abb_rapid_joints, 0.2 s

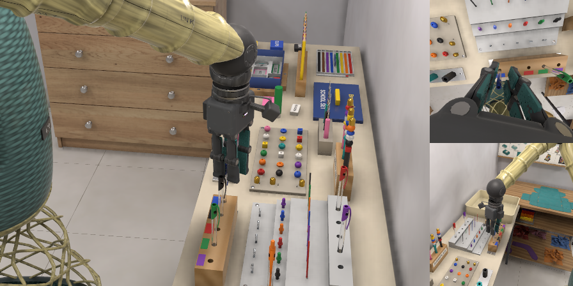R joints 150 34 33 123 -53 -59 82, 598 -177 139, 1 0 -100, -49 -87 0, 22. Torso joints 463. Camera 599 -1084 744, -3 85 -52, 100 3 0
MoveAbsJ [150.4,33.8,33.0,122.7,-52.7,-58.5,82.3], vmax, fine, tool0;
g_MoveTo 21.7;
Set_torso [462.7];

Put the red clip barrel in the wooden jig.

MoveAbsJ [151.7,34.2,34.9,119.4,-49.9,-63.0,79.9], vmax, fine, tool0;
Set_torso [463.5];
